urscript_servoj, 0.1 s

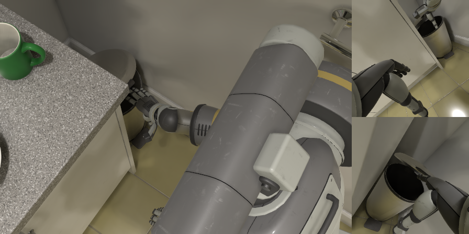R joints 37 11 -19 78 -25 -37 55, 636 -184 433, 12 2 -99, 95 -28 11, 81, tips 13 -11 103, 22 120 83, 3 131 81, -15 122 82, -32 104 71. L joints -10 -5 -21 116 -38 -35 29, 361 50 510, 0 0 -100, -100 0 0, 81, tips 13 10 103, 18 -89 104, 3 -89 105, -11 -90 102, -24 -88 86. Torso joints 87. Camera 328 168 1667, 16 -31 -94, -83 -55 4
servoj([0.6383, 0.1861, -0.3268, 1.3568, -0.4357, -0.6438, 0.9646]) # right
rq_move(0) # right
set_thumb([0.013, -0.011, 0.103]) # right
set_index([0.022, 0.120, 0.083]) # right
set_middle([0.003, 0.131, 0.081]) # right
set_ring([-0.015, 0.122, 0.082]) # right
set_little([-0.032, 0.104, 0.071]) # right
servoj([-0.1766, -0.0862, -0.3621, 2.0236, -0.6604, -0.6185, 0.4974]) # left
rq_move(0) # left
set_thumb([0.013, 0.010, 0.103]) # left
set_index([0.018, -0.089, 0.104]) # left
set_middle([0.003, -0.089, 0.105]) # left
set_ring([-0.011, -0.090, 0.102]) # left
set_little([-0.024, -0.088, 0.086]) # left
set_torso([0.087])

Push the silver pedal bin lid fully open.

servoj([0.6525, 0.2300, -0.3164, 1.4374, -0.4025, -0.5784, 0.9491]) # right
set_thumb([0.013, -0.010, 0.103]) # right
set_index([0.023, 0.122, 0.080]) # right
set_middle([0.004, 0.126, 0.089]) # right
set_ring([-0.015, 0.121, 0.082]) # right
set_little([-0.032, 0.105, 0.070]) # right
